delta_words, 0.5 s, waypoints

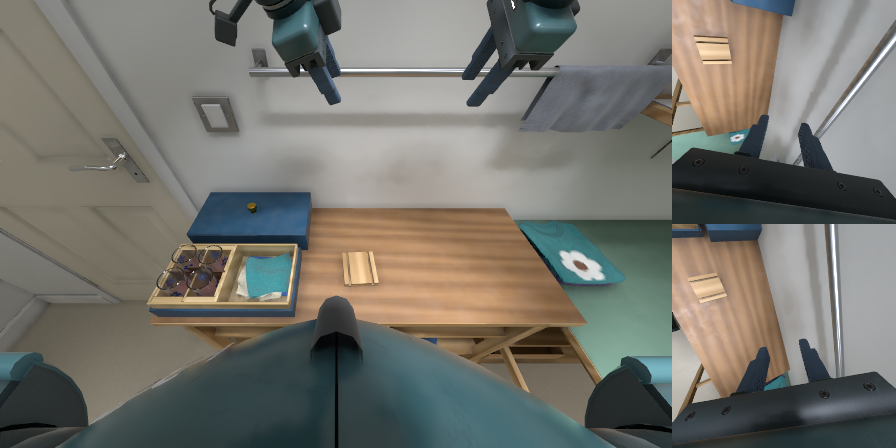R 220 117 402, -3 89 46, 0 -46 89, 42. L -5 115 407, 38 82 44, 0 -47 88, 42. Base. Head 0 48. Camera 557, 0 74 67, 100 0 0

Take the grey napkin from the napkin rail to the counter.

R right 0 L right 0 B501415499
